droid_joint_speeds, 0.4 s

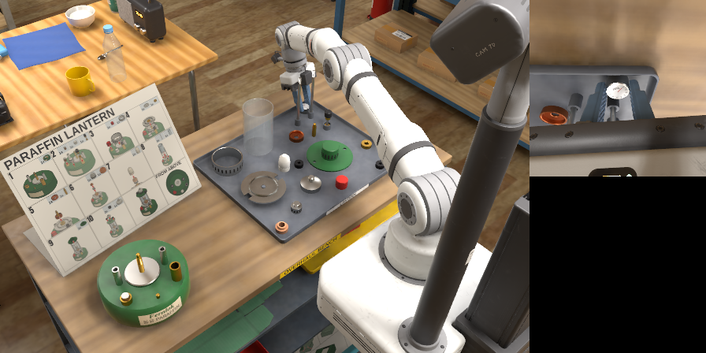R joints 19 76 37 -8 83 154, 703 -255 27, -31 -4 -95, 15 -99 -1, 29. Torso joints 559. Base. Camera -321 721 1074, 56 -45 -69, -63 -78 0

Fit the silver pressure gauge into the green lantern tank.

[0.00, -0.09, 0.04, 0.00, 0.05, -0.01, 1.00, 0.000, 0.000, 0.000, 0.000]
